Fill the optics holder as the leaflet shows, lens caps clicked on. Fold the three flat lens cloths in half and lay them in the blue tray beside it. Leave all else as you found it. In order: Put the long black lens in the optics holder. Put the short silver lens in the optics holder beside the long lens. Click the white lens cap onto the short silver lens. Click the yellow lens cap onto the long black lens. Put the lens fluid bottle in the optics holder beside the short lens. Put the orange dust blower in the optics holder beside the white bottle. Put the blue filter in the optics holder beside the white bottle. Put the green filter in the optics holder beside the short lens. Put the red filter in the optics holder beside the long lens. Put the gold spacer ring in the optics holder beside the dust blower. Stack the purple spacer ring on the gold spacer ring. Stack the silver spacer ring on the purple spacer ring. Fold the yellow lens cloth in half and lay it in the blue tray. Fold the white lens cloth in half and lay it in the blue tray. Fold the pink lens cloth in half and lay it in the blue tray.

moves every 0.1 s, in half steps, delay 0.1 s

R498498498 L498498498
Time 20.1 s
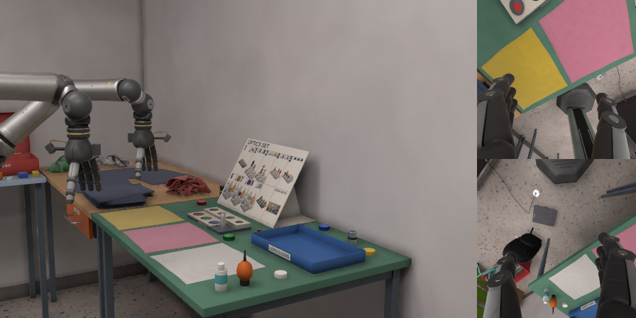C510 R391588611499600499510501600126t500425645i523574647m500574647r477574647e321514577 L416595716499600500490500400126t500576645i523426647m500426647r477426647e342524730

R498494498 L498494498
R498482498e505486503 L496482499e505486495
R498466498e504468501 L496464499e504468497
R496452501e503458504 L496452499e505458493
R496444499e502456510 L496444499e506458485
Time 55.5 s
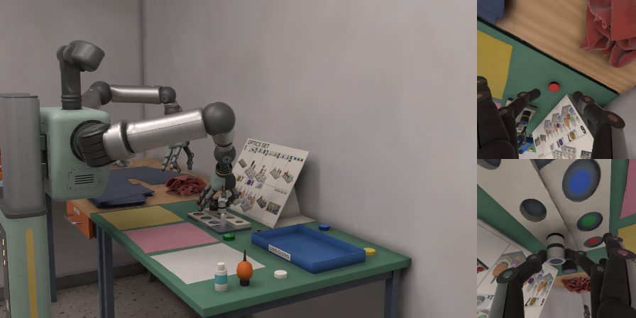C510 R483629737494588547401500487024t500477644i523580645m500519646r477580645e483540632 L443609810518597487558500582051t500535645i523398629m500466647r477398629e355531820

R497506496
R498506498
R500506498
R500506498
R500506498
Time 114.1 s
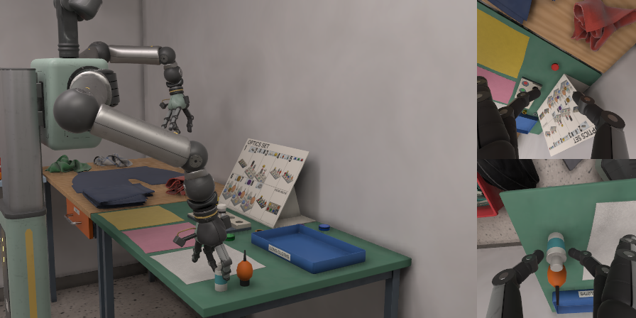C510 R486632578521597512450500587036t500471645i523599632m500525647r477599632e407528550 L443569810518597487558500582051t500535645i523398629m500466647r477398629e355491819

Rt500505500m500495500
Rt500505500m500495500
Rt500505500m500495500
Rt500503499m500495499r500503497
Rt500507497i500501499m500488495r500501499
Rt500512495i500497502m500481492r500497502
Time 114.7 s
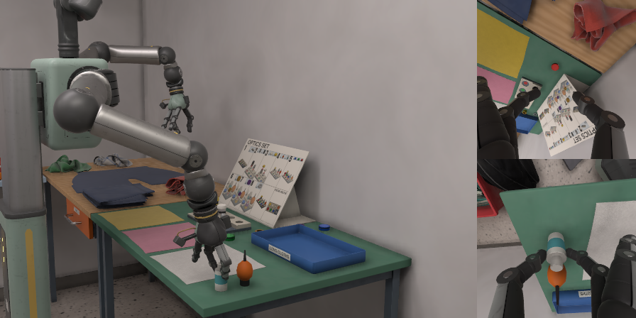C510 R486632578521597512450500587028t500476645i523599632m500522647r477599633e407528550 L443569810518597487558500582051t500535645i523398629m500466647r477398629e355491819

Rt500513495i500495504m500481492r500495504
Rt500513496i500495504m500481493r500495504
Ri500497502r500497502
Ri500498502r500498502
Ri500498501r500498501
hold
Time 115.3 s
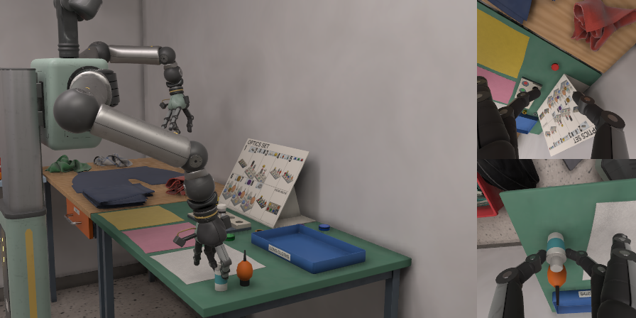C510 R486632578521597512450500587026t500477644i523591639m500520646r477591639e407528550 L443569810518597487558500582051t500535645i523398629m500466647r477398629e355491819

R495488505
R493476507500498500500
R491472516
R488472526500496500500
R486472539500492500500
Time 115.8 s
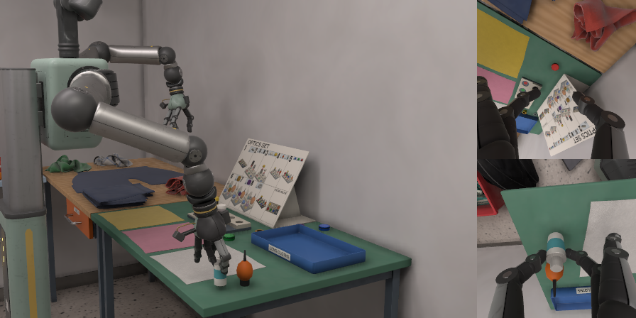C510 R485627581521597513449500586026t500477644i523585643m500520646r477585643e405527550 L443569810518597487558500582051t500535645i523398629m500466647r477398629e355491819

R484470551500490500500e500502500
R484472562500490500500e506506501
R484472570500488500500
R486474571500486500500
R488474571500484500500
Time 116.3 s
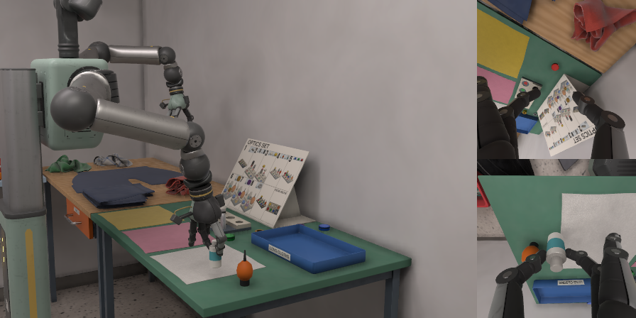C510 R481620596519597514441500581026t500477644i523585643m500520646r477585643e407526550 L443569810518597487558500582051t500535645i523398629m500466647r477398629e355491819

R493478576500480500500
R499482577500480500500e554502509
R504484583502476500500
R510488583502474500500
R513490585500472500500
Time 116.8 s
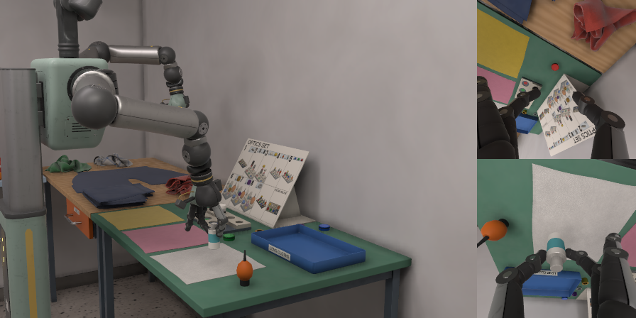C510 R481615618516597518426500568026t500477644i523585643m500520646r477585643e423525553 L443569810518597487558500582051t500535645i523398629m500466647r477398629e355491819

R513490587500472500500
R513490587500472500500
R515490585500472500500
R515490587502472500500
R515490587502472500500
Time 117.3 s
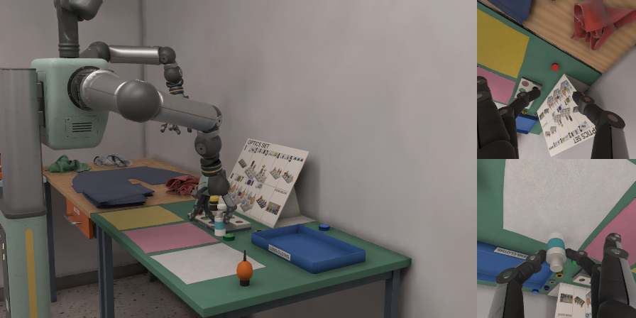C510 R485613641511597521411500546026t500477644i523585643m500520646r477585643e446522564 L443569810518597487558500582051t500535645i523398629m500466647r477398629e355491819

R513490585500472500500
R513490587500472500500
R515490587500472500500e573484571
R515490585500470500500e567482574
R515490587502470498500e560486579
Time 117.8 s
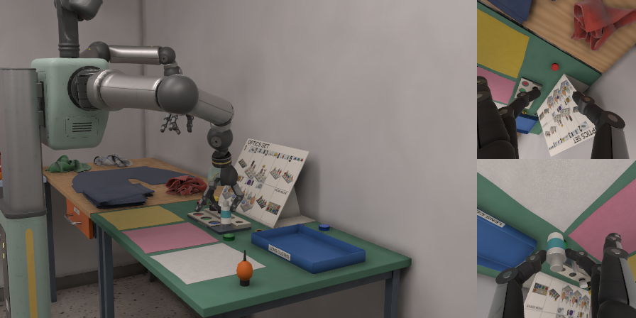C510 R489611665504597523402499521026t500477644i523585643m500520646r477585643e466519582 L443569810518597487558500582051t500535645i523398629m500466647r477398629e355491820

R513490585502472498500e554486580
R512488583500474500500e550486581
R512492583500474500500
R510498580500478500500
R508500580502480500500
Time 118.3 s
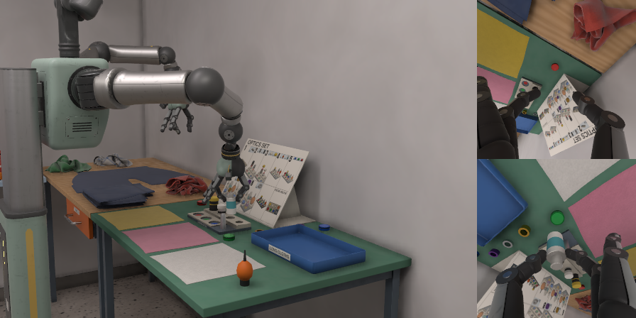C510 R493610688499597524400500495026t500477644i523585643m500520646r477585643e478516604 L443569810518597487558500582051t500535645i523398629m500466647r477398629e355491820

R505506574502486500500
R499510567500492498500
R497514563
R496518562
R496520558502500500500
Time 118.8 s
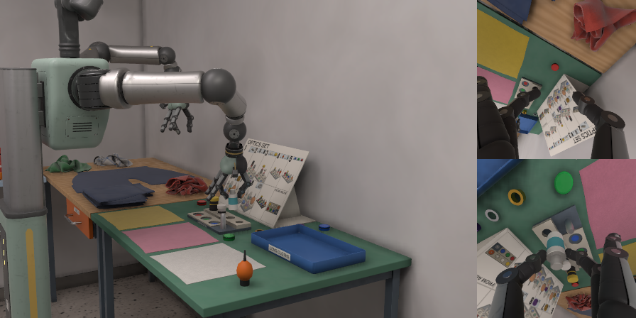C510 R493613707497597524401500486026t500477644i523585643m500520646r477585643e484518622 L443569810518597487558500582051t500535645i523398629m500466647r477398629e355491820

R493520556
R494520548e508508556
R495520539
R495522527
R493522517
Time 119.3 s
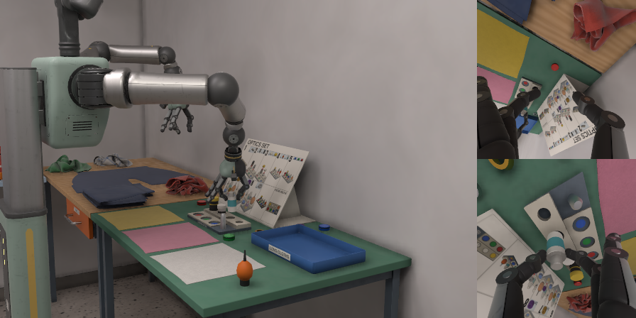C510 R492619721496597524401500486026t500477644i523585643m500520646r477585643e485521635 L443569810518597487558500582051t500535645i523398629m500466647r477398629e355491820

R494518511
R495516505
R496510503
R496506501
R498502500
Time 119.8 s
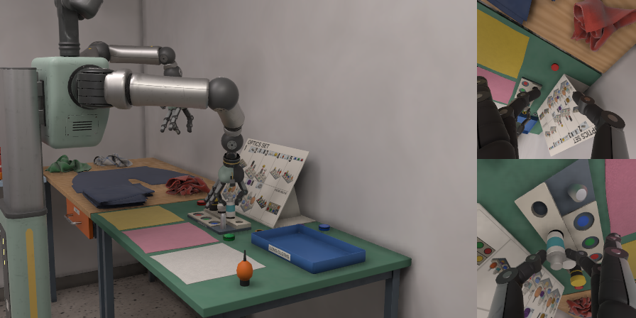C510 R491624724497597524401500486026t500477644i523585643m500520646r477585643e485523638 L443569810518597487558500582051t500535645i523398629m500466647r477398629e355491820

hold
hold
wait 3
R499498496
hold
R499498496
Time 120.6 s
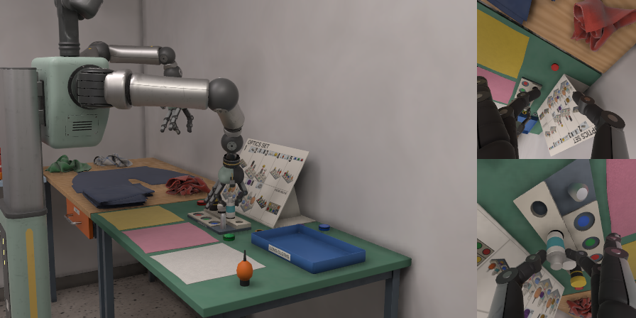C510 R491624724497597524401500486026t500477644i523585643m500520646r477585643e485524638 L443569810518597487558500582051t500535645i523398629m500466647r477398629e355491820

hold
hold
R498500498501500504500
R500502500501500508500
hold
hold
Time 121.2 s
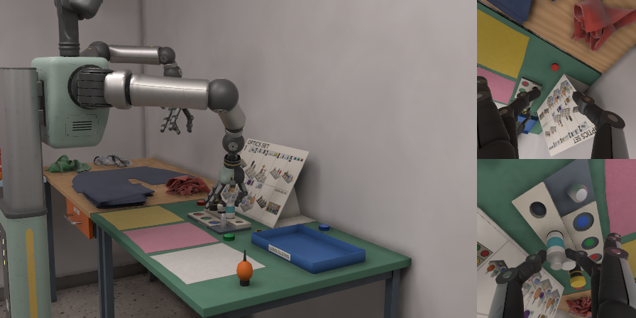C510 R491625724493597525401497486026t500477644i523585643m500520646r477585643e485524638 L443569810518597487558500582051t500535645i523398629m500466647r477398629e355491820

hold
R498500498
R498504498
R498508498
R498508498
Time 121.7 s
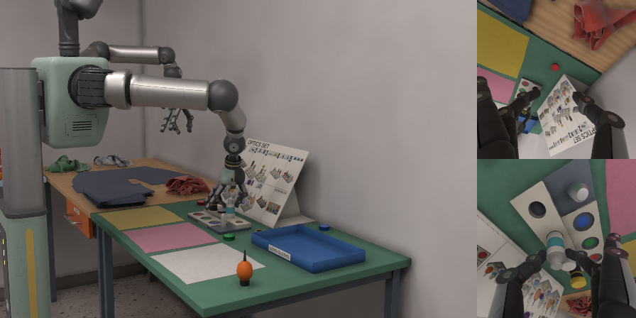C510 R491626724493597525401497486026t500477644i523585643m500520646r477585643e485525638 L443569810518597487558500582051t500535645i523398629m500466647r477398629e355491820

R498508498
R497506496
R497506496
R500506498
R500504498
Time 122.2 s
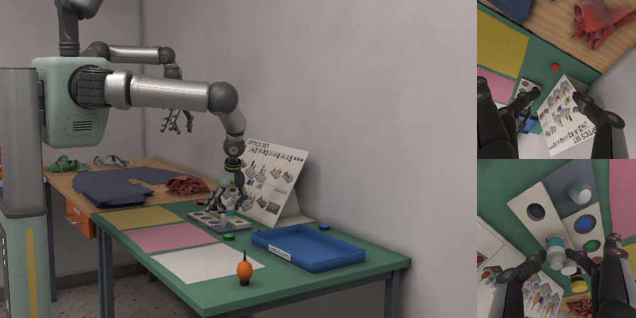C510 R491628724493597525401497486026t500477644i523585643m500520646r477585643e485526638 L443569810518597487558500582051t500535645i523398629m500466647r477398629e355491820

hold
R498500498
R498500498
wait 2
Rt500506498i500502499m500490497r500502499
Rt500499500i500501500m500499500r500501500
Rm500501500
hold
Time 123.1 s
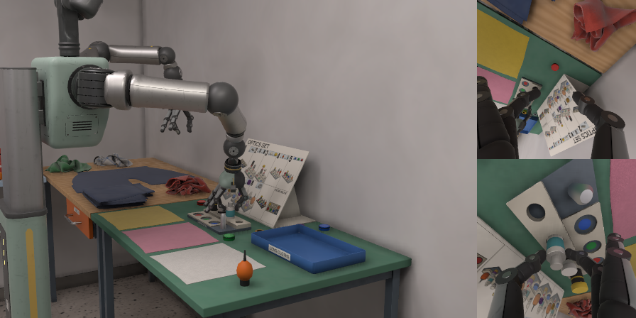C510 R491628724493597525401497486029t500475645i523585643m500522646r477585643e485526638 L443569810518597487558500582051t500535645i523398629m500466647r477398629e355491820

Rt500499500i500499500m500501500r500499500
Ri500501500m500501500r500501500
Rt500495500i500502499m500506500r500502499
Rt500490500i500510493m500509500r500510493
Rt500490500i500513491m500510500r500513491
Rt500494500i500512491r500512491
Ri500509493r500509493
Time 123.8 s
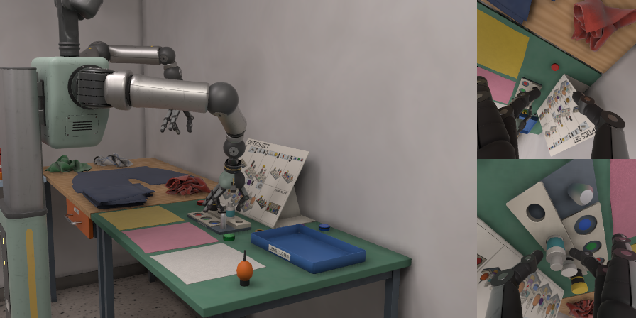C510 R491628724493597525401497486047t500466645i523595636m500531647r477595636e485526638 L443569810518597487558500582051t500535645i523398629m500466647r477398629e355491820

Ri500505495r500505495
Ri500503497r500503497
Ri500502498r500502498
Rr500503498
Ri500503498
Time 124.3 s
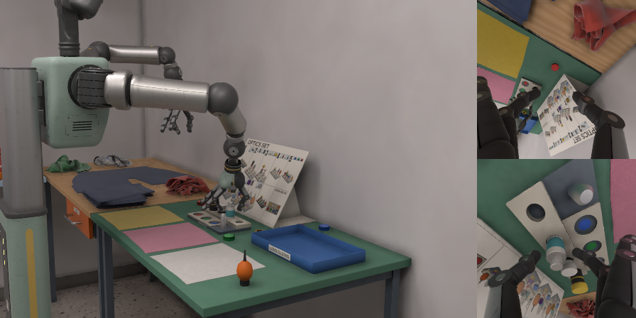C510 R491628724493597525401497486051t500465645i523599632m500533646r477599632e485526638 L443569810518597487558500582051t500535645i523398629m500466647r477398629e355491820

Ri500504496r500503497
R498492498t500496500i500503497m500504500
R498478498t500493500m500507500
R500468498t500493500m500507500
R499466496
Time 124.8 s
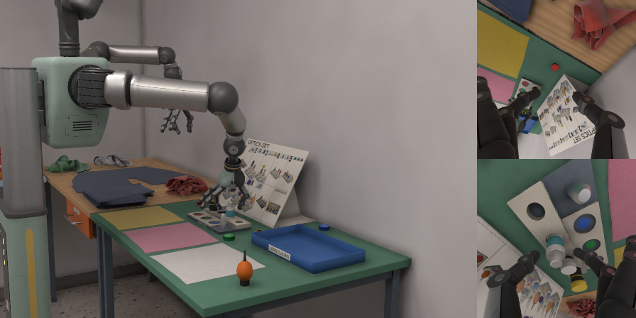C510 R491625724493597525401497486059t500461645i523603629m500538647r477603629e485524638 L443569810518597487558500582051t500535645i523398629m500466647r477398629e355491820

R500468490
R501470480
R502470467
R504470453
R508474438
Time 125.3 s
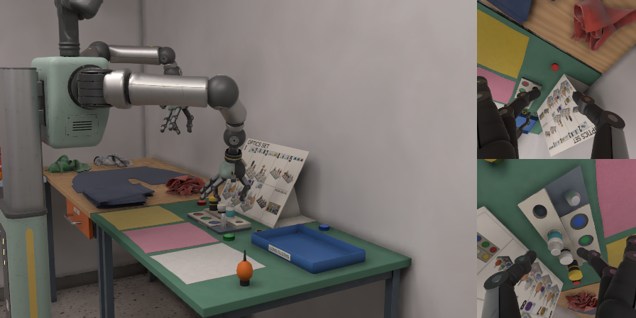C510 R492617719494597525401497486065t500458645i523603629m500541646r477603629e485520630 L443569810518597487558500582051t500535645i523398629m500466647r477398629e355491820

R510474427e493482434
R509476423e488482433
R507476422500502500500e484484432
R506478420500506500500
R504486416500508500500
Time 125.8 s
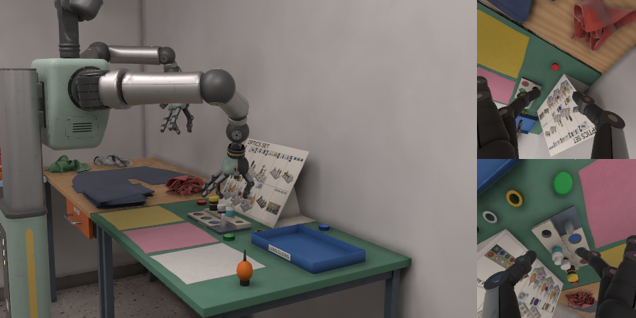C510 R494611699494597525401497488065t500458645i523603629m500541646r477603629e481516610 L443569810518597487558500582051t500535645i523398629m500466647r477398629e355491820

R502490415502512500500
R501492413502518500500
R499496409502522500500
R497500409502524498500
R495500410500526498500
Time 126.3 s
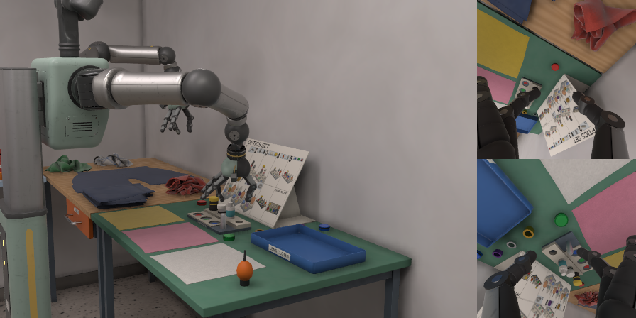C510 R495609675499596528400498503065t500458645i523603629m500541646r477603629e469518587 L443569810518597487558500582051t500535645i523398629m500466647r477398629e355491820

R494500408500528500500
R494500408502526500500
R494502406502526498500
R496502407502526498500
R495500410502526498500
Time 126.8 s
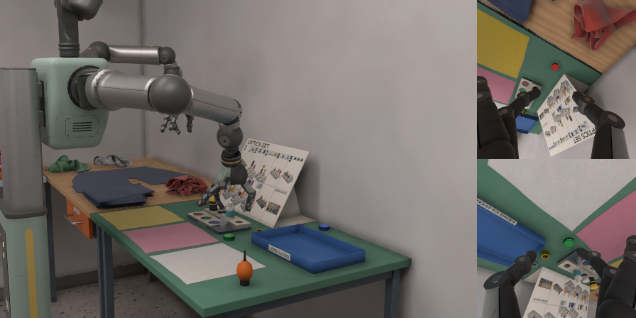C510 R495609650507596528404499528065t500458645i523603629m500541646r477603629e450521567 L443569810518597487558500582051t500535645i523398629m500466647r477398629e355491820

R494500408502526498500e425514454
R495500410502524498500e426518460
R495500410502524500500e425518464
R496500407502526500500
R494502408500526498500
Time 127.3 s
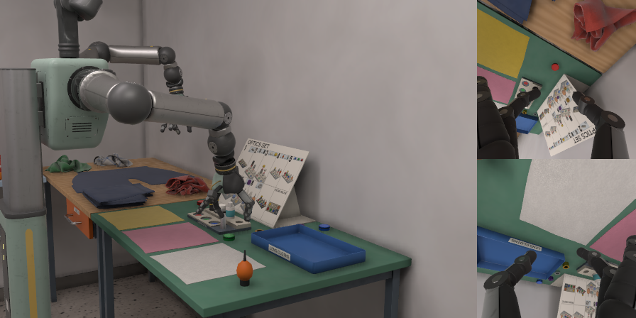C510 R495610625515595528413499550065t500458645i523603629m500541646r477603629e428525555 L443569810518597487558500582051t500535645i523398629m500466647r477398629e355491819

R495500410500526498500
R495500412502526498500e436514485
R495500412502526498500
R499504413502524498500
R505506422500520498500
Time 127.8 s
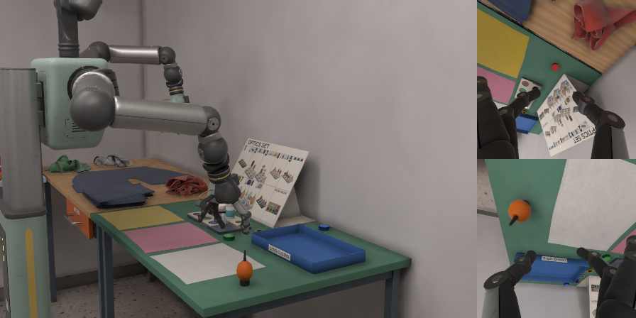C510 R495610600523594524428500569065t500458645i523603629m500541646r477603629e411527551 L443569810518597487558500582051t500535645i523398629m500466647r477398629e355491819

R509512434500516500500
R516516451500510500500e498506500
R519522466500506500500
R519528479
R516530487
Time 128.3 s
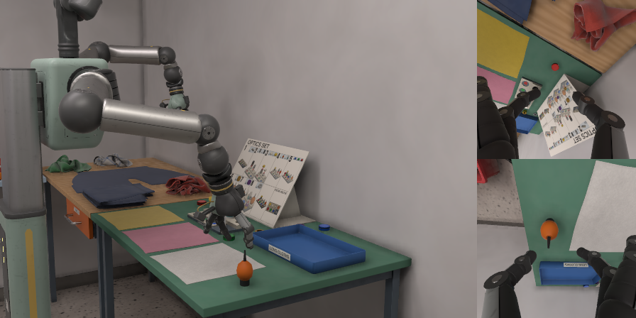C510 R499615586526594522436499577065t500458645i523603629m500541646r477603629e412528551 L443569810518597487558500582051t500535645i523398629m500466647r477398629e355491819

R509526494
R502520498
R500514500500500498500
R498506502
hold
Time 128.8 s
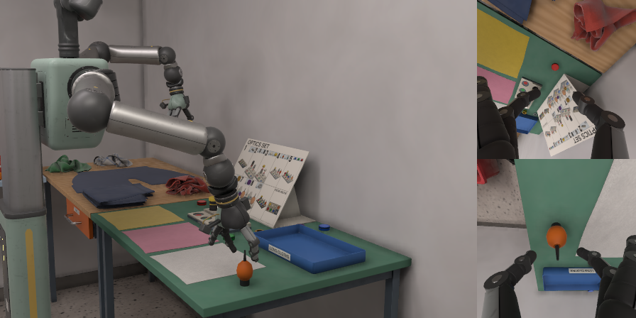C510 R501622585526594522436500577065t500458645i523603629m500541646r477603629e414528551 L443569810518597487558500582051t500535645i523398629m500466647r477398629e355491819

hold
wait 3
R496498503
hold
hold
hold
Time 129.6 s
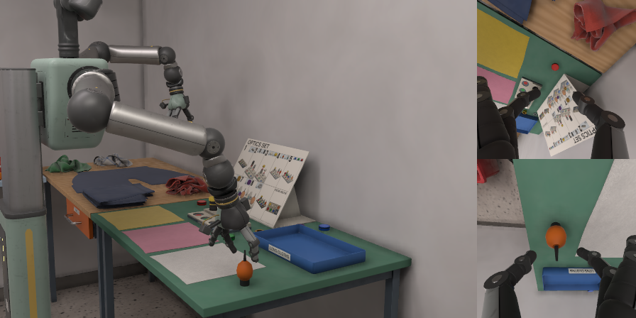C510 R501622585526594522436500577065t500458645i523603629m500541646r477603629e414528551 L443569810518597487558500582051t500535645i523398629m500466647r477398629e355491819

R498510500
R498522502
R498526502
R498524502
R500522502e509506503
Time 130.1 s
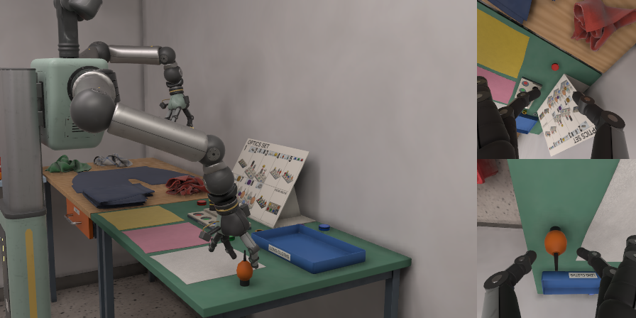C510 R501627585526594522436500577065t500458645i523603629m500541646r477603629e416528552 L443569810518597487558500582051t500535645i523398629m500466647r477398629e355491819

R498520500e509508503
R498516500
R498514500
R498510500
R498504502
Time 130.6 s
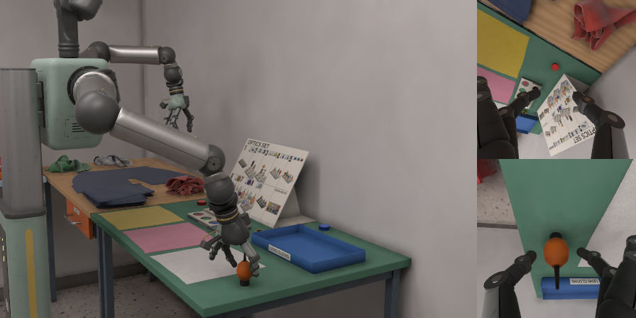C510 R501632585526594522436500577065t500458645i523603629m500541646r477603629e418529552 L443569810518597487558500582051t500535645i523398629m500466647r477398629e355491819

R498500502
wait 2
Rt500504500m500496500
Rt500505500m500495500
Rt500505500m500495500
Rt500505500m500495500
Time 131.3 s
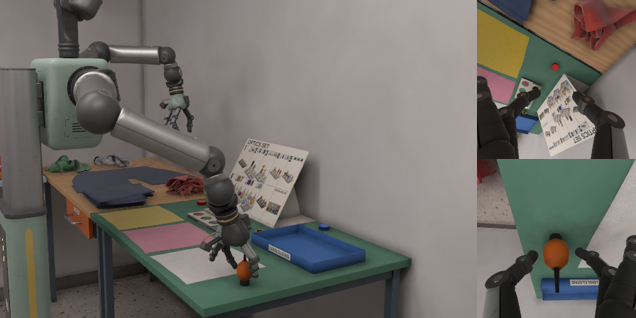C510 R502633586526594522436500577058t500461645i523603629m500537646r477603629e418529552 L443569810518597487558500582051t500535645i523398629m500466647r477398629e355491819

Rt500505500m500495500
Rt500505500m500495500
Rt500505500m500495500
Rt500505500m500495500
Rt500505500m500495500
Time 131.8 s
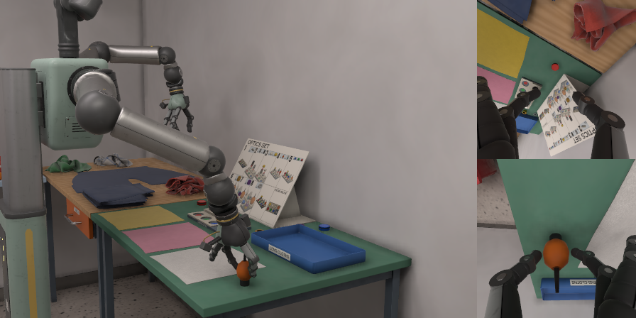C510 R502633586526594522436500577044t500468645i523603629m500530647r477603629e418529552 L443569810518597487558500582051t500535645i523398629m500466647r477398629e355491819

Rt500505500m500495500
Rt500501500m500499500
Rt500504499i500498502m500492498r500498502
Rt500509498i500494505m500485496r500494505
Rt500513497m500480494
Rt500513496i500494505r500494505
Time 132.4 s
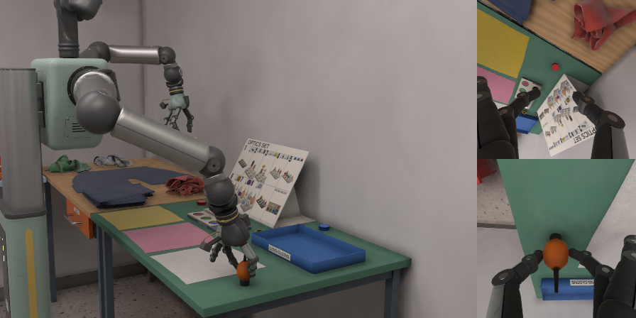C510 R502633586526594522436500577037t500471645i523598633m500525646r477598633e418529552 L443569810518597487558500582051t500535645i523398629m500466647r477398629e355491819

Rt500515496i500494505m500481494r500494505
Ri500493505r500493505
Ri500493505r500493505
Ri500493504r500493504
R496492503i500493504r500493504
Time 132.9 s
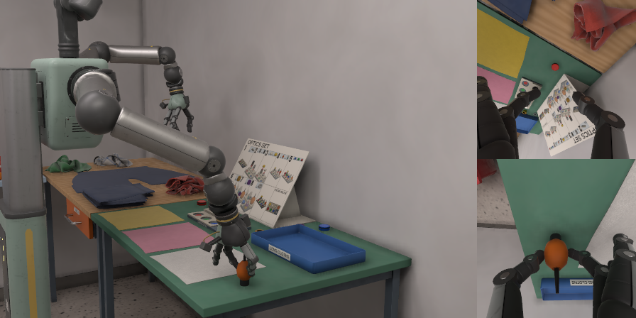C510 R502633586526594522436500577034t500473644i523589640m500525646r477589640e418529552 L443569810518597487558500582051t500535645i523398629m500466647r477398629e355491819

R497480505i500494504r500494503
R496472511500498500500i500494503r500494503
R494470521500496500500i500496502r500494503
R492470536500494500500
R492470550500490500500i500498501r500496502
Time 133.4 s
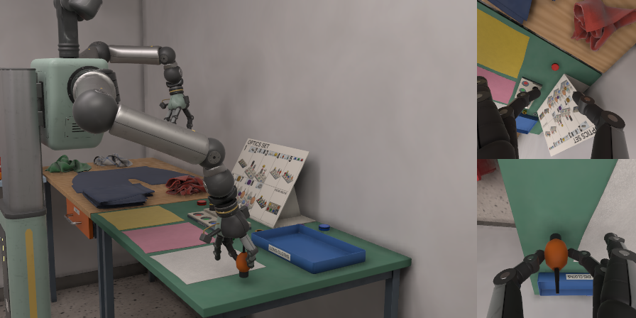C510 R501626591526594523434500575033t500473644i523581644m500524646r477580644e417528552 L443569810518597487558500582051t500535645i523398629m500466647r477398629e355491819

R494470560500488500500e515502504
R493470568500486500500e519504505
R494470572500486500500
R494474574500486500500
R495478578500486500500
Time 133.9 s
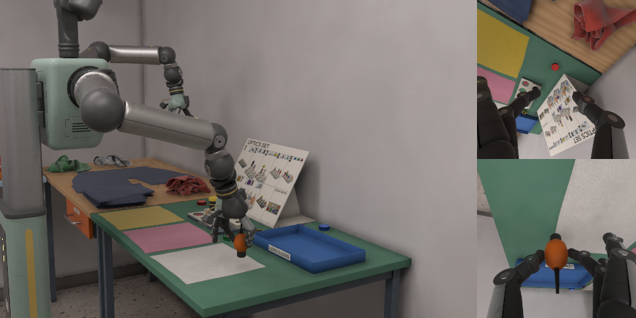C510 R499619609523594526425500566033t500473644i523580645m500524646r477578645e422527553 L443569810518597487558500582051t500535645i523398629m500466647r477398629e355491819

R500482583500486500500
R504486584500488500500
R505490588502488500500
R505492588502486500500
R505492590500486500500
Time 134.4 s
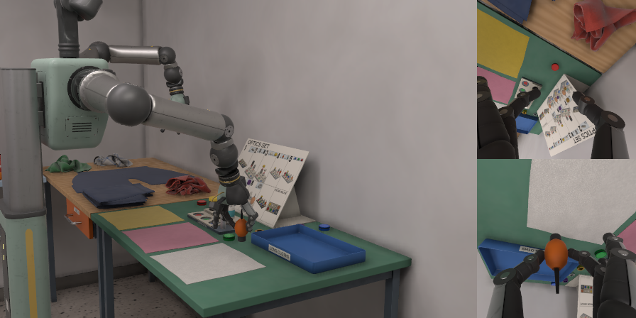C510 R500616632519594529417500556033t500473644i523580645m500524646r477578645e438524560 L443569810518597487558500582051t500535645i523398629m500466647r477398629e355491819

R507490588500486500500
R507490588500486500500
R505492588500488500500
R505492588502488500500e571480559 Le502500500
R505490588502486500500e568480563
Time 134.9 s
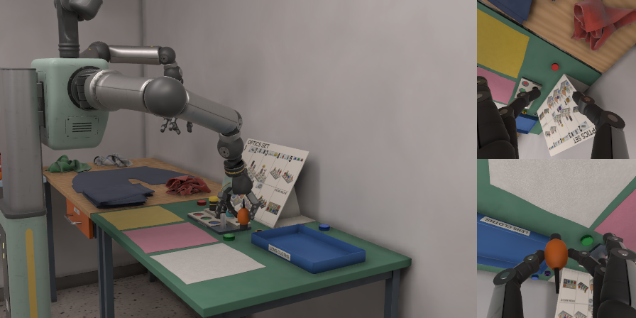C510 R502615656515594531411499546033t500473644i523580645m500524646r477578645e457520573 L443569810518597487558500582051t500535645i523398629m500466647r477398629e355491819

R507488588500486498500
R505494588500488500500
R505494586500488500500
R502494585500488500500
R499498579502490500500
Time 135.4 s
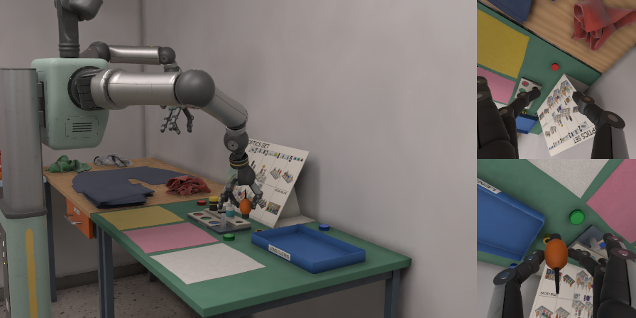C510 R504613681511594532406500535033t500473644i523580645m500524646r477578645e472517592 L443569810518597487558500582051t500535645i523398629m500466647r477398629e355491819

R495504576502494500500e536494569
R490508571500496500500
R489510567
R486512561
R485518553
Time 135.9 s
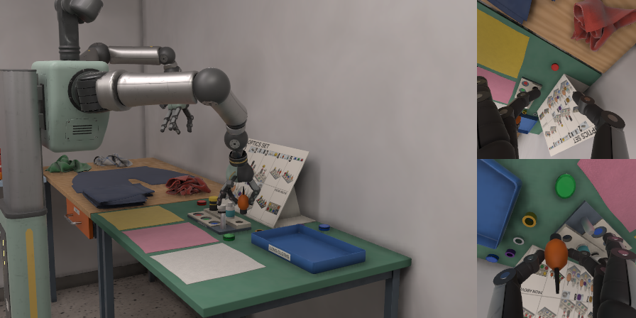C510 R502616700510594532405499531033t500473644i523580645m500524646r477578645e480517609 L443569810518597487558500582051t500535645i523398629m500466647r477398629e355492819

R487518543
R488520537
R490520526
R493520515
R495518509
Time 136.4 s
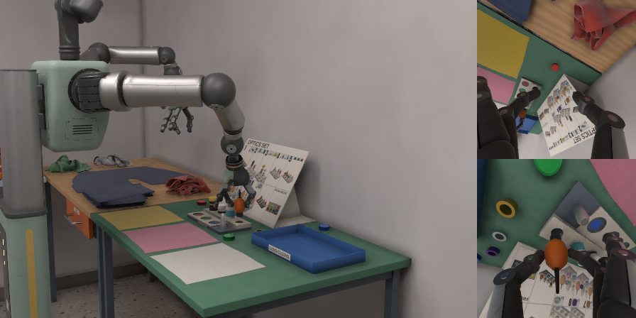C510 R499622709510594532405499531033t500473644i523580645m500524646r477578645e483520618 L443569810518597487558500582051t500535645i523398629m500466647r477398629e355492819

R495514505
R496510503
R498504500
R498500498
hold
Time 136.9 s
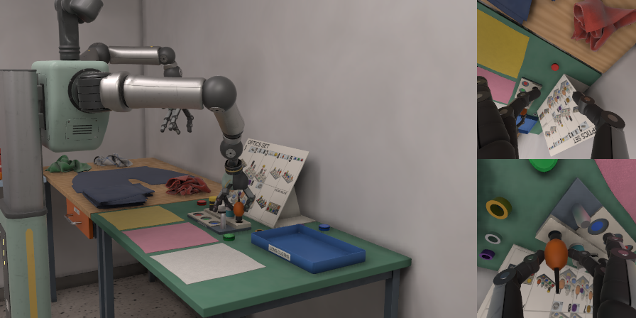C510 R498625710510594533405499531033t500473644i523580645m500524646r477578645e483522620 L443569810518597487558500582051t500535645i523398629m500466647r477398629e355492819

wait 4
R500498498
hold
hold
hold
R500502498
R500504498
R500506498
R500506498
